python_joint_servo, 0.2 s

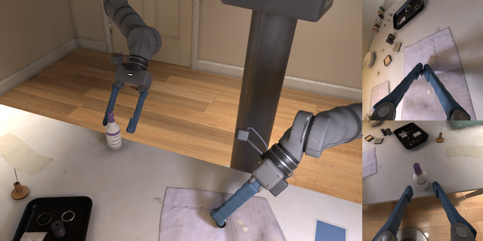R joints 44 54 -76 117 32 -65 85, 560 -208 52, 69 15 -70, 21 -98 0, 58. L joints 28 30 -34 88 -150 60 -78, 666 165 36, 59 -42 -69, -80 -17 -57, 2. Camera 1079 330 607, -68 -43 -59, -55 84 1
right.servo_j([0.774, 0.944, -1.330, 2.038, 0.565, -1.141, 1.475])
right.gripper.move(0.058)
left.servo_j([0.492, 0.527, -0.592, 1.544, -2.613, 1.046, -1.364])
left.gripper.move(0.002)

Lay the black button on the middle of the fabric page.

right.servo_j([0.810, 0.888, -1.349, 1.938, 0.572, -1.096, 1.443])
left.servo_j([0.484, 0.520, -0.593, 1.526, -2.608, 1.025, -1.372])
left.gripper.move(0.000)
